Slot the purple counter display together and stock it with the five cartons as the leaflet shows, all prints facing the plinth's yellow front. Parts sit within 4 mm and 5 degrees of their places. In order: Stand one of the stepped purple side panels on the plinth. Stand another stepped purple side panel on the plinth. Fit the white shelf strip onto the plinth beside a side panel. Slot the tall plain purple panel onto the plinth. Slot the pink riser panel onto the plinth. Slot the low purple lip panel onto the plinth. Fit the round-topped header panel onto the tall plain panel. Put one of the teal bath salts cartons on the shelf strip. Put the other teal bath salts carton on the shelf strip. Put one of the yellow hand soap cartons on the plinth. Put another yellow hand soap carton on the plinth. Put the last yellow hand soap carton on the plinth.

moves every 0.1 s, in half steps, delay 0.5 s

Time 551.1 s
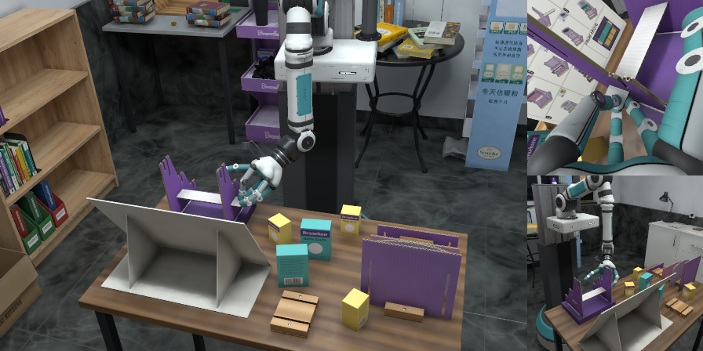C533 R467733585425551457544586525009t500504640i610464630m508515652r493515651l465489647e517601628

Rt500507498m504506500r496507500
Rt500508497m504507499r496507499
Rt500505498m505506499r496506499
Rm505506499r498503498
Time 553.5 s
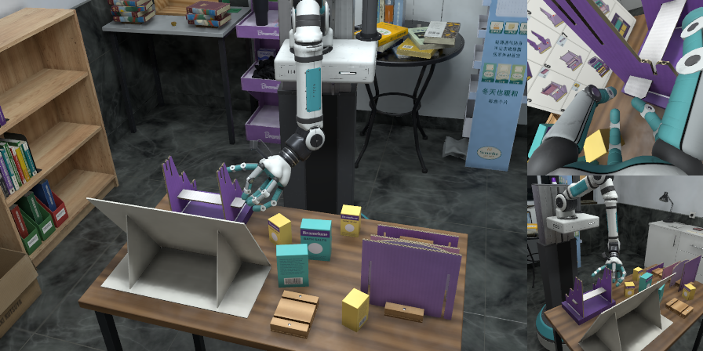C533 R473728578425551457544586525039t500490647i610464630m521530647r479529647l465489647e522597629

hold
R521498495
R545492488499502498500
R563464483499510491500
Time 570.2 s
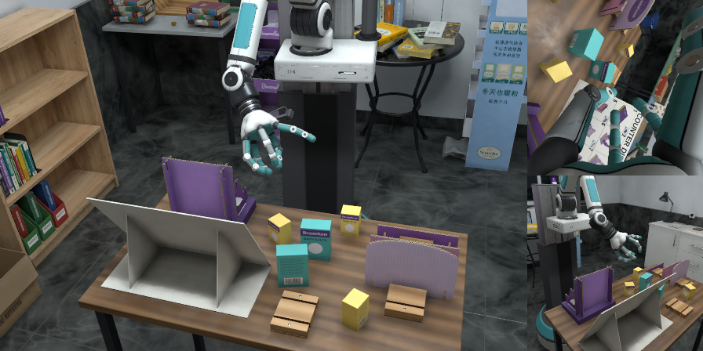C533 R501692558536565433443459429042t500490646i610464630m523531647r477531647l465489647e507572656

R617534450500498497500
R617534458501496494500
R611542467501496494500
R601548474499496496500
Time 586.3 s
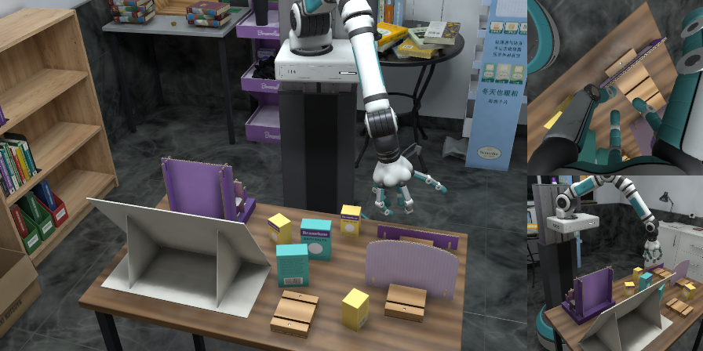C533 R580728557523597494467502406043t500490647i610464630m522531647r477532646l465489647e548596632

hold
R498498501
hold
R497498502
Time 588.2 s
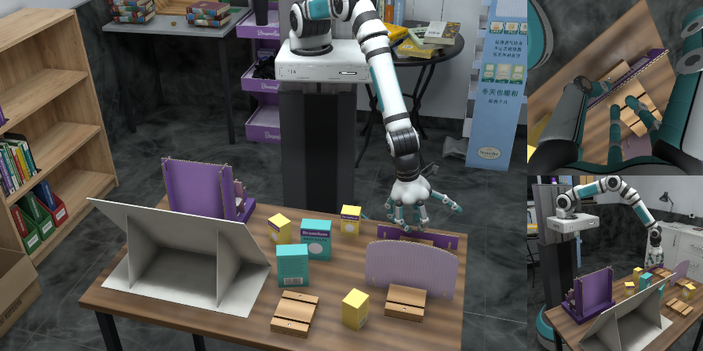C533 R588739553519598493468500405031t500478647i610464630m514519647r486520647l435479648e554607628

Rl483495491
Rl486496492
Rl490497494
Rl493498496
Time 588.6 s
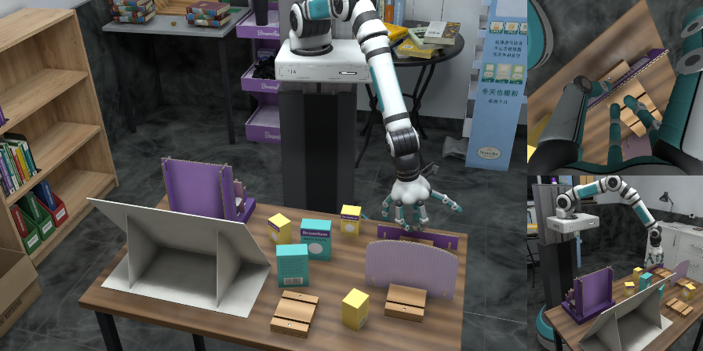C533 R588739553519598493468500405029t500478647i610464630m513518647r487519647l414472643e554607628

Rl495498497
Rl495498497
Rl496498497
Rl497499498
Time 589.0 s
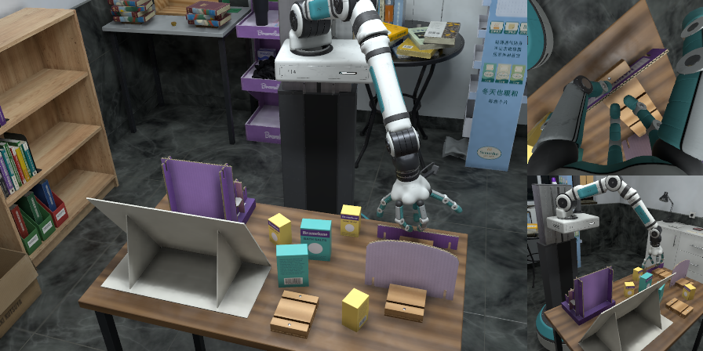C533 R588739553519598493468500405029t500478647i610464630m513518647r487519647l396467634e554607628

hold
hold
hold
R500502503
R501510502
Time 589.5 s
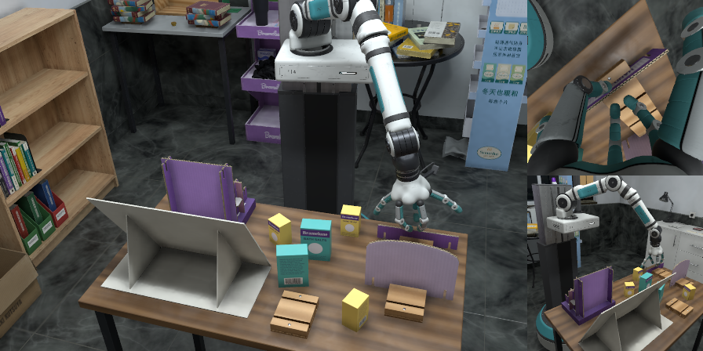C533 R588739553519598493468500405029t500478647i610464630m513518647r487519647l388464629e554607628

R503520500
R504528499
R504528502
R503518500
R501508502
R500500503
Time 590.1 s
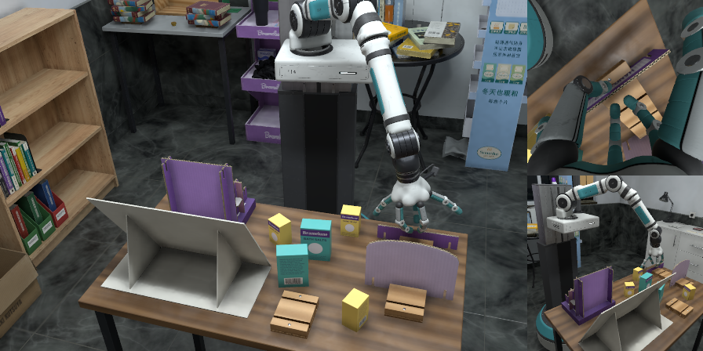C533 R589741553519598493468500405029t500478647i610464630m513518647r487519647l388464629e554609628

hold
hold
Rt500509500m495494500r505494500
Rt500518495
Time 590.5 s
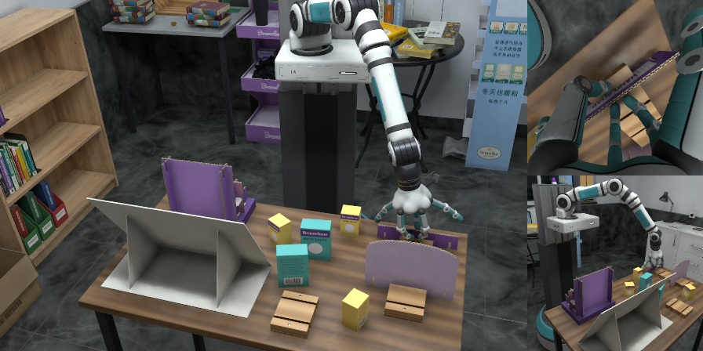C533 R589746553519598493468500405029t500478647i610464630m513518647r487519647l388464629e555612626

Rt500519493m495494500r505494500
Rt500521489m496493499r504493499
Rt500520488m496493499r504493499
Rt500518490m496493499r504493499
Rt500518489r504493499
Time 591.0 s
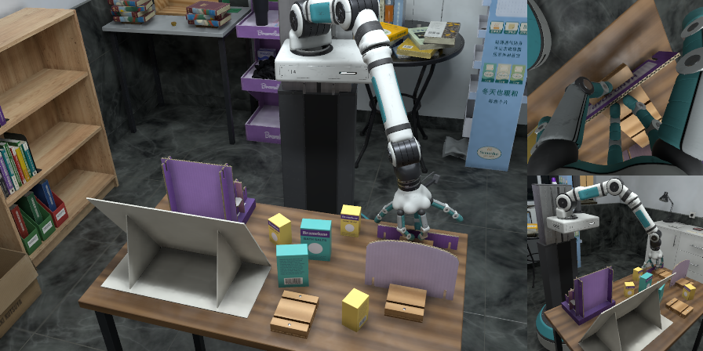C533 R589746553519598493468500405018t500486646i610464630m510515647r489515647l388464629e555613626

Rt500520487m498491499r503492499
Rt500520486m498489497r502491498
Rr503489496
Rm497488495
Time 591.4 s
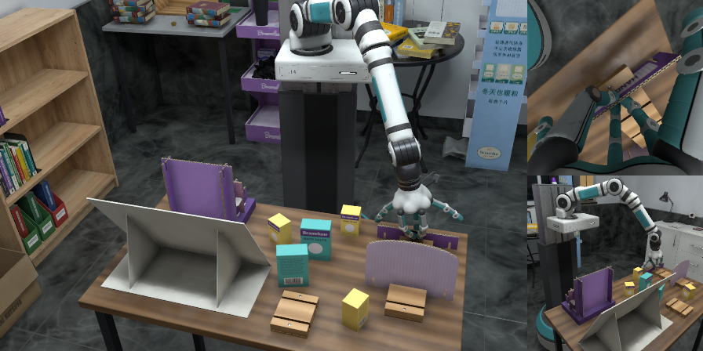C533 R590746554519598493468500405006t500497643i610464630m508513649r492513648l388464629e555612626

hold
R498498497
R498482497
R498460497
R496436498
R491420501
R471408515499498498500
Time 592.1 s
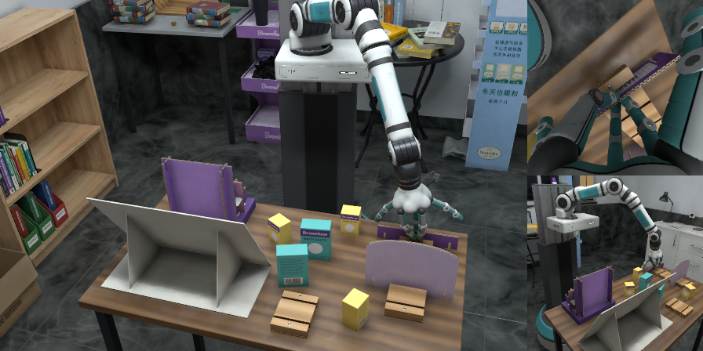C533 R590746554519598493468500405005t500498644i610464630m507513651r493513651l388464629e555612627

R445402526498494497500
R418412540497494495500
R401432550495494493500
R388452553494494492500
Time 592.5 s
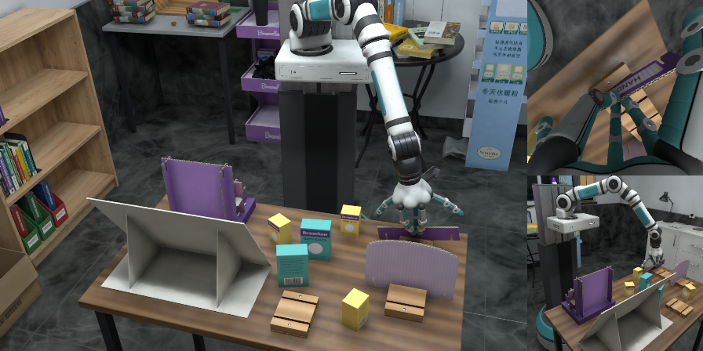C533 R589739553519598493468500405005t500500643i610464630m507514651r492514651l388464629e554607628

R385464556493494493500
R384474557491496494500
R383480560489498495500
R381484561488500496500
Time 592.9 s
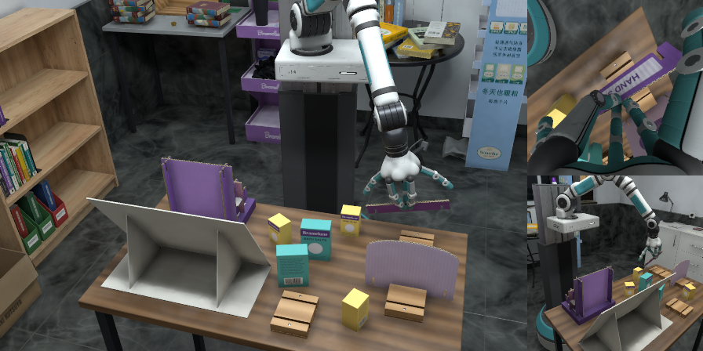C533 R576719559522597491471498404007t500502642i610464630m507514651r493515651l388464629e543586639

R381486561489500498500
R381488561487502499500
R382492558487504502500
R382494558485504503500
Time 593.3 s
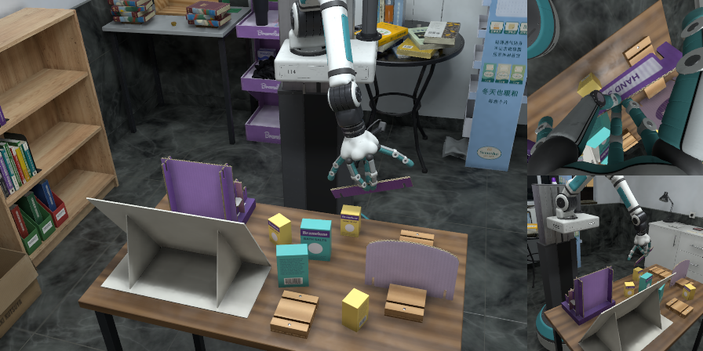C533 R552712571528595485474493404007t500502642i610464630m507514651r493515651l388464629e530574648

R382494558485506506500
R380496559486508508500
R382500558487508509500
R381504553485508510500
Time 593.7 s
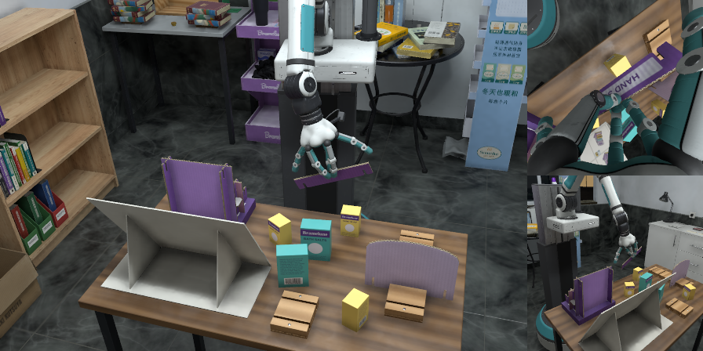C533 R527709583530592476473484405007t500502642i610464630m507514651r493515651l388464629e518568658

R380506552486508512500
R380510552489510515500
R381512549490510517500
R381516546493510515500
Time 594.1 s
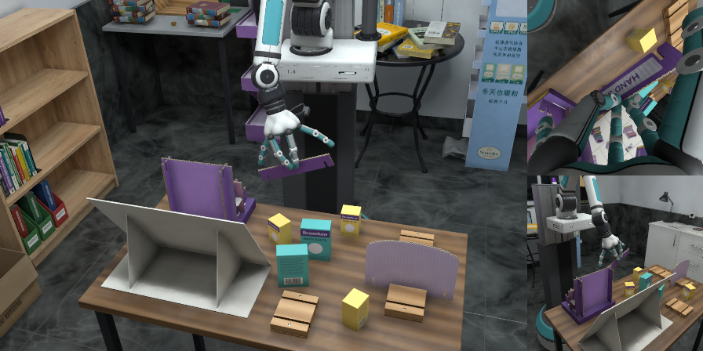C533 R504708593526590465469474409007t500502642i610464630m507514651r493515651l388464629e510565664

R383522542495512513500
R399540534497510509500
R425558525499508506500
R458558513501504504500
